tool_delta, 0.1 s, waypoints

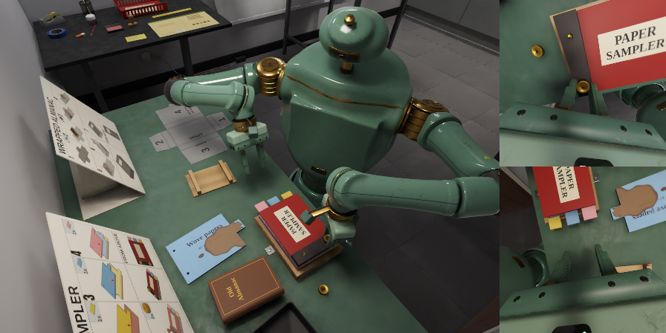R 12 654 602, 20 91 -37, -86 -2 -51, 44. L 207 696 388, 0 100 0, -7 0 100, 23. Base. Camera 773, 0 74 68, 100 0 0

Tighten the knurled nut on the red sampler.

R501501500500500500500 L502501499500500587490 B500500500
